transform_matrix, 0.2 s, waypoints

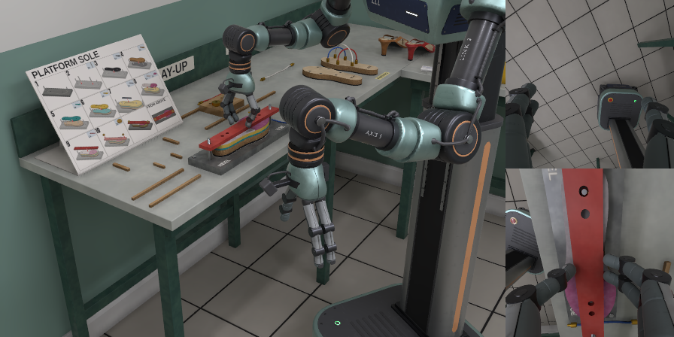R 353 -363 886, 0 -2 -100, 50 -87 2, 34, tips 0 -26 145, 12 25 147, -12 25 146. L 528 334 972, 0 0 -100, 0 -100 0, 126, tips 0 75 145, 12 -74 147, -12 -74 147. Base. Camera 969 1124 1584, -35 -81 -47, -91 41 -2
right matrix: 0.865 0.501 0.003 0.353 0.501 -0.865 -0.020 -0.363 -0.008 0.019 -1.000 0.886; gripper: 0.034; thumb: 0.000 -0.026 0.145; index: 0.012 0.025 0.147; middle: -0.012 0.025 0.146
left matrix: 1.000 0.000 -0.002 0.528 0.000 -1.000 0.000 0.334 -0.002 0.000 -1.000 0.972; gripper: 0.126; thumb: 0.000 0.075 0.145; index: 0.012 -0.074 0.147; middle: -0.012 -0.074 0.147
base: 0.000 0.000 0.000

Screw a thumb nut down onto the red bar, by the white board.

right matrix: 0.866 0.501 0.002 0.353 0.501 -0.865 -0.020 -0.363 -0.008 0.019 -1.000 0.886; gripper: 0.038; thumb: 0.000 -0.028 0.145; index: 0.012 0.028 0.146; middle: -0.012 0.027 0.146
left matrix: 1.000 0.000 -0.001 0.528 0.000 -1.000 -0.001 0.333 -0.001 0.001 -1.000 0.972
